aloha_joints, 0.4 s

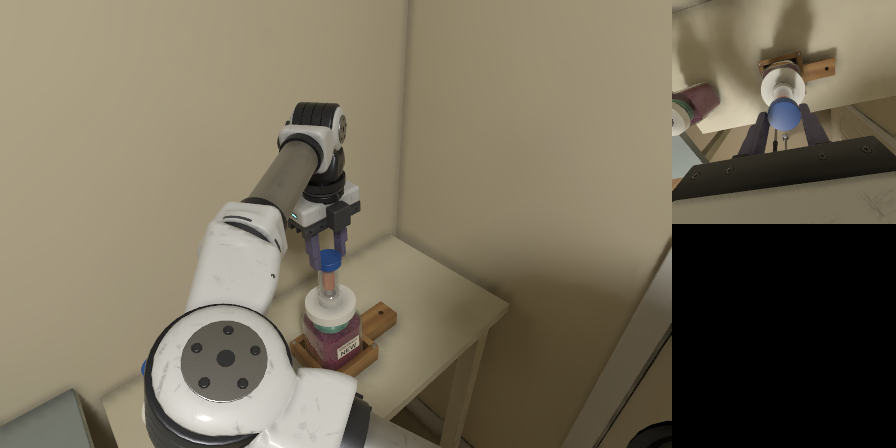R joints -34 113 81 95 67 95 125, 723 -149 272, 0 -1 -100, -14 -99 1, 43. Torso joints 619. Camera 353 218 688, 57 -60 -56, -74 -67 -4
[-0.599, 1.966, 1.422, 1.649, 1.161, 1.666, 2.178, 0.39, 0.619]

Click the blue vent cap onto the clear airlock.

[-0.600, 1.959, 1.433, 1.660, 1.176, 1.656, 2.175, 0.30, 0.619]
